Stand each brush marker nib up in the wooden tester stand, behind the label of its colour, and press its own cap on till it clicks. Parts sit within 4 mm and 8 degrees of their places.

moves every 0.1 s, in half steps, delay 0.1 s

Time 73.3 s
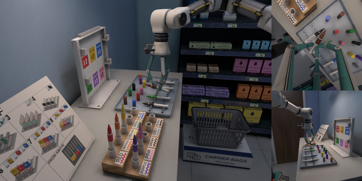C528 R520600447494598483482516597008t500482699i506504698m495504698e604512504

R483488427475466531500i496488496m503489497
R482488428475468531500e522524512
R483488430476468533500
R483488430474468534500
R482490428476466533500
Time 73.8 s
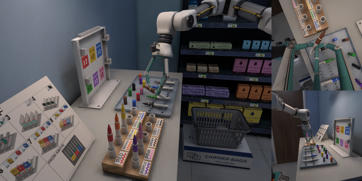C528 R516598432480591463456525586009t500482699i506504698m494504698e607517506

R482490428476466533500
R480490429476466533500
R480490429476468533500
R480492429474468534500e487530499
R480492429473468532500e481532496
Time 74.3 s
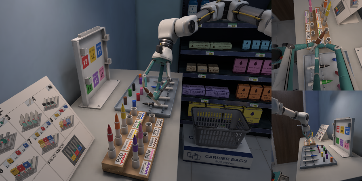C528 R511595416472578443432525569009t500482699i506504698m494504698e607524507

R479492428476466533500e475540495
R479490428476466533500e467550490
R476492427476466533500
R476490427476468533500
R476492427476468533500
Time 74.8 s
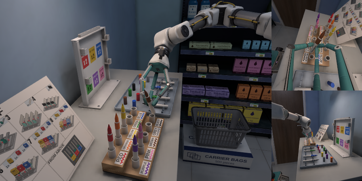C528 R506593401472560425413518546009t500482699i506504698m494504698e601531506

R476492427476468533500
R477498429476470530500
R479506432479472526500t500517494
R484516446484480520500
R491522465e478544481
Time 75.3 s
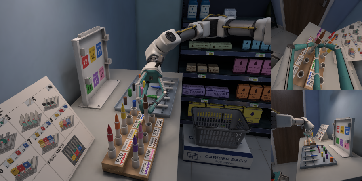C528 R502591386480541411403505524009t500482699i506504698m494504698e592545501

R498520482e489524490
R501512494e498510497
R502506496e499506498
hold
hold
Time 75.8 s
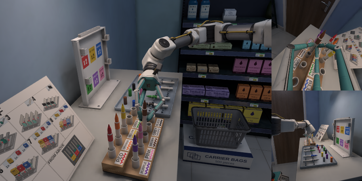C528 R501594382482537409402501519009t500482699i506504698m494504698e589551498

hold
R501506494499500498500
R502516492498500494500
R500526493
R501530494
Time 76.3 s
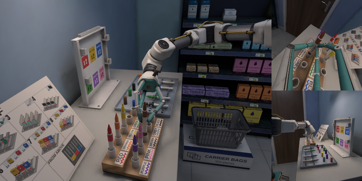C528 R501596381483536408402502519009t500482699i506504698m494504698e588551498

R501534497
R503536498
R501534497
R501530497
R501520497
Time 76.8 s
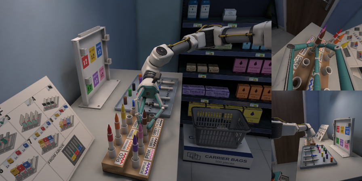C528 R501603381483536408402503519009t500482699i506504698m494504698e588555496

hold
hold
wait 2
R502496499t500509498i498494499m501495499
R504494502t500499500i499500500m500500501
R503490508i501500500m499500500
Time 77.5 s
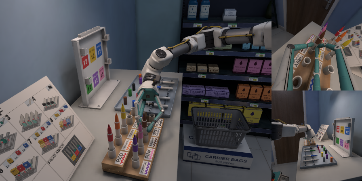C528 R501605381483536408402503519009t500482699i506504698m494504698e588557496

R504486514502500499500t500499500i502501500m498501500
R508476526506506494500t500499500i503501500e515470516
R511468536510512489500t500498500m498501500e524448525
R514462543516520480500t500499500i504502500m496502500
R515460545520526475500t500501500i506503501m493504501
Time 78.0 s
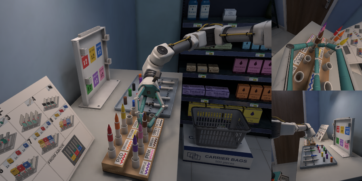C528 R501602385482539410403505522015t500479700i509506698m492505698e590553498

R515464548524530470500t500502500i506503501m493504501
R517470548525532469500t500503500
R520480549524534467500
R520486549525534469500t500501500i501501500
R521492551525534469500
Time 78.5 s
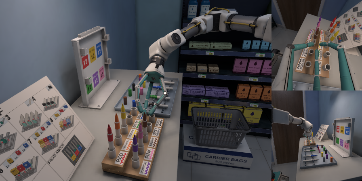C528 R504597396474556421411519542024t500481700i515509699m484509699e596535503

R521494551525532469500e522434505
R521498551524532467500i501500500
R519498550524534467500m499500500
R519498550527534468500
R519498550527534468500
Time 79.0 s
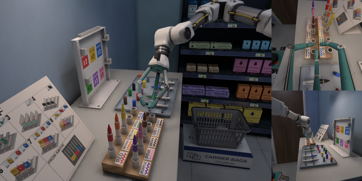C528 R508598408473574438429528565025t500481700i517509699m484509699e600522504

R519498550527532468500
R519500550525532469500e493456486
R519500550525532469500e490460485
R519498550525532469500e485460481
R519498550525532469500
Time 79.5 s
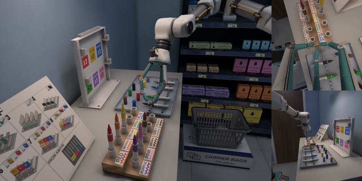C528 R511599420479588458452528583025t500481700i517509699m483509699e599513502

R517500551527532468500
R516502549527534468500
R516500549527534468500
R516500549525532469500
R516502549525532469500
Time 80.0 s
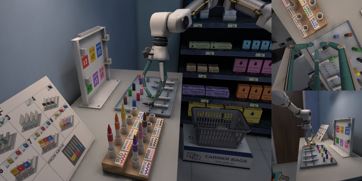C528 R515600432492597478478520596025t500481700i517509699m483509699e595505497

R516502549525532469500e464474466
R516502549525532469500
R515502552525532469500
R515504552525532469500
R513506553526532466500
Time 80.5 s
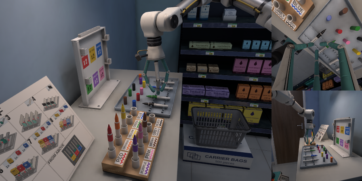C528 R520601444510599495503505600025t500481700i517509699m483509699e588500491

R514508551525532469500
R511518543523528473500
R510532534519524478500e460526479
R507540522513516484500e468542492
R505540511e477544501
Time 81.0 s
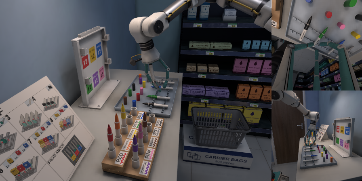C528 R523604455530595506523487596025t500481700i517509699m483509699e580501484

R502528503
hold
hold
R502500496
hold
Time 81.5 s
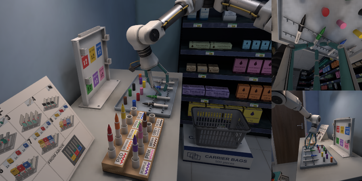C528 R524610456535594508526482595025t500481700i517509699m483509699e577506484

hold
R501510497
R499522498
R499534498500502500500
R502536499
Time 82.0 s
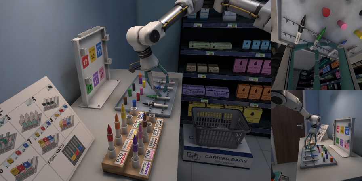C528 R524612456535594508526482595025t500481700i517509699m483509699e577507484

R502524499
R503512498
hold
hold
hold
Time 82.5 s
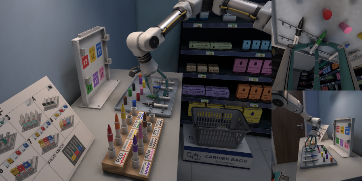C528 R524617456535594507527483595025t500481700i517509699m483509699e575509484

Rt500503500i498499500m502499500
Rt500505500i496498500m504498500
Rt500505500
Rt500500499i496498500m504498500
R502498499i501500500m504498500
Rt500505499i497498499m502498499
Rt500512497i491495496m507495497
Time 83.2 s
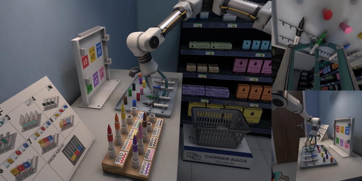C528 R524617456535594507527483595019t500482699i513508700m488507699e576510484

Rt500516495i485491494m512492494
R501494497t500516495i485489494m515490494
R501480497i489489495m513489494
R501462497499498503500t500514495i494488496m507489496
R501448494496494508500m505489496
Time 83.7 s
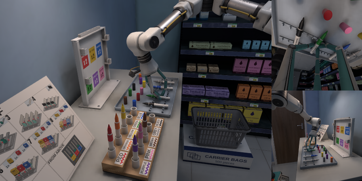C528 R524616456535594507527483595009t500485699i506508697m494507697e576509484

R502442492492486513500i495488496
R497442485484478520500i495488496m504488497
R493446478480472525500e552486535
R487454470478470529500i496488496m503488497e555488536
R483462463478468531500
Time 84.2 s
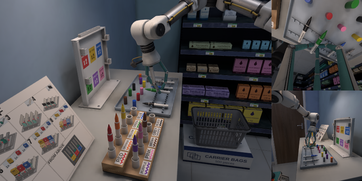C528 R522606454525597504518492598009t500484699i507507697m494506697e583505489

R480470458476468533500t500516495i497488497m502488497
R477476458476466533500
R476480456475466531500
R476482456475466531500i498488498m501488498
R476482456475466531500
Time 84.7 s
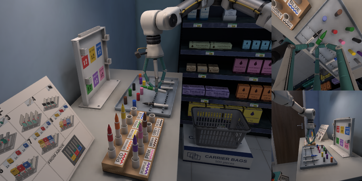C528 R517601446504600491495509599009t500484699i507506697m494506697e592506496

R477482458476468533500
R474482457476468533500
R476482456476468533500
R474482457476466533500
R474484457476466533500e525534520
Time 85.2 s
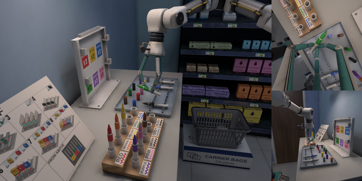C528 R510597436487595473469522593010t500484699i507506698m493505697e599511501

R474484457476466533500e519534518
R474486457476468533500e517532515
R474486457476468533500
R473486458476468533500
R471486457476466533500
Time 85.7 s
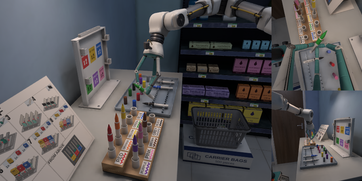C528 R504594427475585453443526578010t500484699i507506698m493505697e602517504

R470486458476466533500
R470486458473468532500
R471486457474468534500
R471486457476468533500
R470486458476466533500
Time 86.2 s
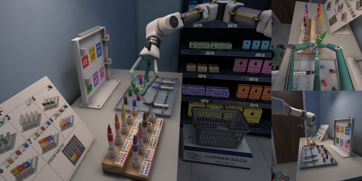C528 R498590417471569433422523558010t500484699i507506698m493505697e600526505

R469486456476466533500
R469486456476466533500
R468486454476466533500
R470488455476468533500
R471498457478472529500t500518494i499488497e451560470
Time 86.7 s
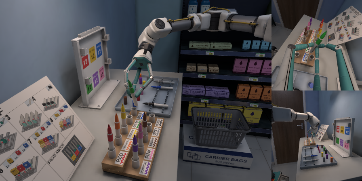C528 R491587408476550417407512535010t500484699i507506698m493505697e594538502

R475508462482476524500
R481516472488484515500
R491520482494492509500
R500516493
hold
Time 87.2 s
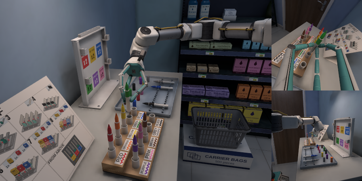C528 R487588401483537409402501519010t500484699i507506698m493505697e586547496

hold
R501500497
hold
hold
R501506494
R503516493
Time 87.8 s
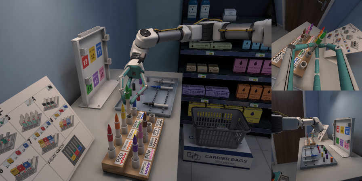C528 R487589401482537409402500519010t500484699i507506698m493505697e585548496

R504526492499500498500
R504532495
R502534496
R501536497
R501534497
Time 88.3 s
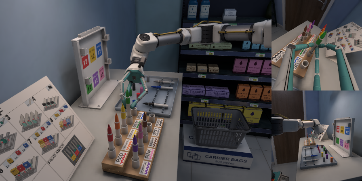C528 R487594400483536408402501519010t500484699i507506698m493505697e585551496

R502530499
hold
R501508497
hold
hold
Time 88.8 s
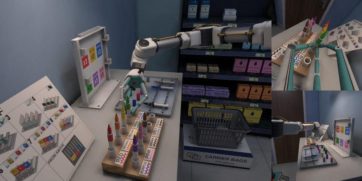C528 R487600400483536408402501519010t500484699i507506698m493505697e585554495

hold
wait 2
R502496499t500509497i499494499m500494499
R504494502t500499500i499500500m500500501e498494501
R503490508i501500500m499501500
R505484516502500499500t500499500i502501500m498501500
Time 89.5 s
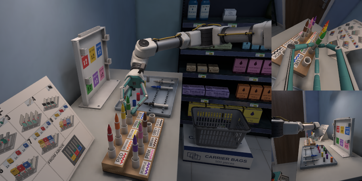C528 R487600400483536408402501519011t500482700i507507698m493506698e585554495

R508474526506506494500t500499500i503501500m497501500
R512466540510512489500t500498500i503501500m497501500
R518458553516520480500t500499500i505502501m495502501
R523456561520526475500i505502501m495502501
R529464567524532470500t500501500i505501501m495502501e556424538
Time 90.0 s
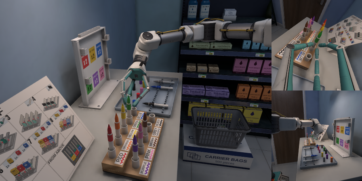C528 R489595408479543412404507526020t500480700i512509698m488508698e589548499

R536476570525534469500e555426533
R542488571525534469500e557434529
R542496571525532469500m499501501e554444524
R543500570524532467500i501501501
R543502570524534467500
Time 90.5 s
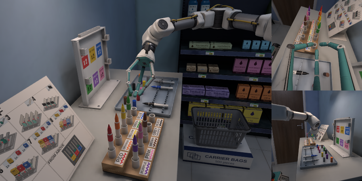C528 R495593423472562427415520549024t500481700i515509699m484509699e601534506

R543502570524534467500i501500500
R542502568525534469500
R542502568525532469500
R541502569524532467500e525472505
R541502569524534467500e521470503
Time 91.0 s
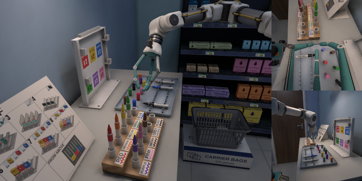C528 R504595439472579445434526571025t500481700i517509699m484510700e610526508

R541502569526534466500
R539502567527534468500
R539504567527532468500
R538504569525532469500
R538504569524532467500
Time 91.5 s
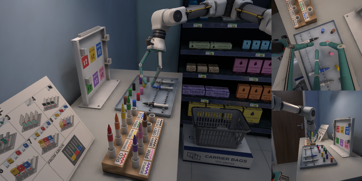C528 R512597455481592465459525588025t500481700i517509699m484510700e613521509

R539504570524534467500
R539504570524534467500e487478492
R536506570527532468500
R536506570527532468500
R536506570527532468500
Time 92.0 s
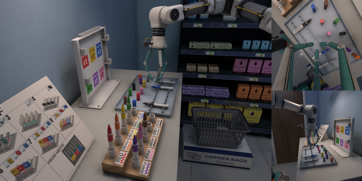C528 R520599471497599484485516598025t500481700i517509699m484510700e612517508

R536506570525532469500
R537506571524534467500
R537506571524534467500
R537508571526534466500e466492484
R536512570525532469500e463492484
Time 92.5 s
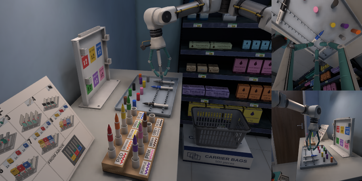C528 R529601487517599499510500599025t500481700i517509699m484510700e607515506

R533522562523528473500
R528536553519522478500
R520544535513514484500
R511542517
R505528504
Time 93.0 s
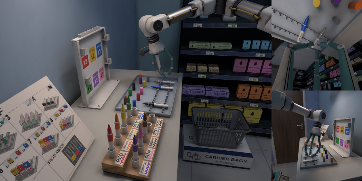C528 R535607499534594507525484595025t500481700i517509699m484510700e601515503

hold
hold
hold
hold
R502510499500502500500
R503522501
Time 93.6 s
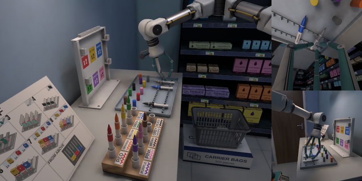C528 R536610499535594508525483595025t500481700i517509699m484510700e599517503

R504534502500504500500
R503534501
R503524498
hold
hold
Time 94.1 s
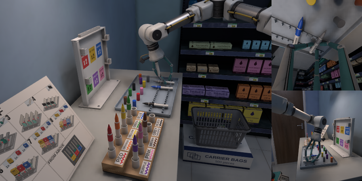C528 R536616500535593507527483595025t500481700i517509699m484510700e599519503

hold
hold
Rt500506500i496498500m505497500
hold
Rt500501500i496498500m505497500
Ri496497500m501499499
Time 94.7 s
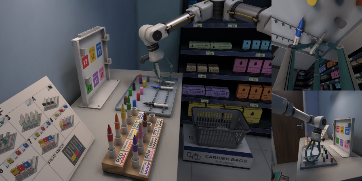C528 R536617499535594507527483595019t500484700i514508700m487508700e599520503

Rt500507498i494496498m507495497
Rt500514496i490494496m512492495
Rt500518494i486491493m516489493
Ri487490494m514489494
R502488499i489489494m512489494
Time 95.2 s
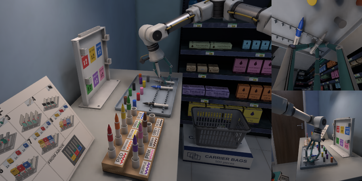C528 R536617500535594507527483595011t500485699i508508698m493507698e599520503

R502472499t500515495i492489496m508488496
R500450493498496504500i493488496e514480503
R499432484494490509500
R497428466488482518500i493488496m507487496
R493438449482476524500
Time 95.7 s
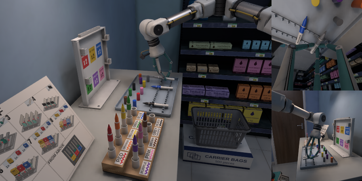C528 R535609498532595506525485596010t500485699i508507698m494507698e601517503

R488454434478470529500
R484470424476468530500i494488496m506487496
R483478420478466531500
R482484418476466533500e540508514
R484484417476468533500e540512514
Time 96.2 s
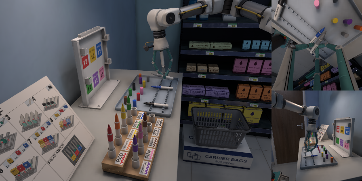C528 R531602485512599497505503600010t500484700i508506698m493506698e611516507

R481484417476468533500i495488496m505487496e538516514
R481486417475468531500e535522513
R482488418475466531500e531520511
R482488418475466531500t500517494i496488496m504487496
R481488419476466533500
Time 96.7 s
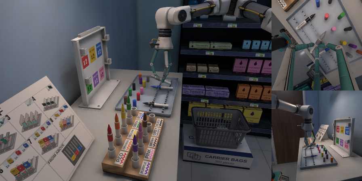C528 R526600467493598481480518596010t500484700i508506698m493506698e618519510

R480486418476468533500
R481488419474468534500
R481488419474468534500
R481490419476466533500
R478488419476466533500e502514503
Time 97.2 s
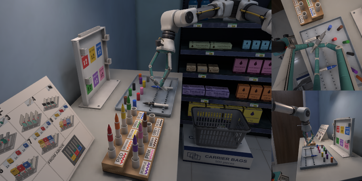C528 R521597450478590461454526585010t500484700i508505698m493505698e622523511

R478490419476466533500
R478490419476466533500
R478490419476468533500
R478490419475468531500
R477492417475468531500
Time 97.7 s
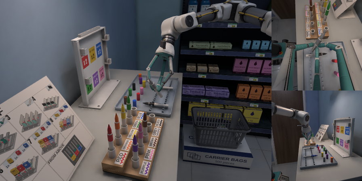C528 R516595433471576441430525567010t500484700i508505698m493505698e620526511

R475492418476466533500
R475492418476466533500e458528491
R475492418476466533500e452532489
R475492418476468533500e451538487
R474492417476468533500e443548482
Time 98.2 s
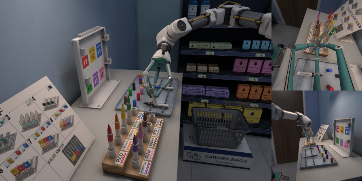C528 R511592415473558423412517544010t500484700i508505698m493505698e613531510

R472490418474468534500t500518494i496488497m503487497e441556479
R475496418476468530500
R477506424480472528500
R481516438484480520500
R489522462
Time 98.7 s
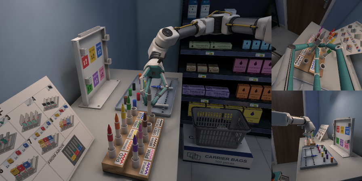C528 R506591399481540410403503522010t500484700i508505698m493505698e600541505

R497520481
R501514494
R502506496501500502500
hold
hold
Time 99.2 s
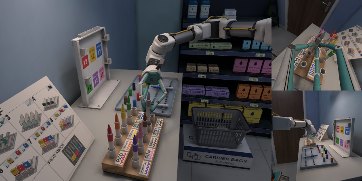C528 R505594396482537409402500519010t500484700i508505698m493505698e596546503

hold
R501504494502500496500
R502512492505500489500
R502522492
R503528493
R502536496
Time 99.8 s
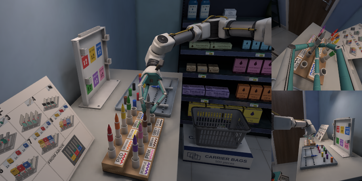C528 R505596395484539409402503519010t500484700i508505698m493505698e595546502

R501536497t500519493
R501534497e494514494
R501528497
R502518499
hold
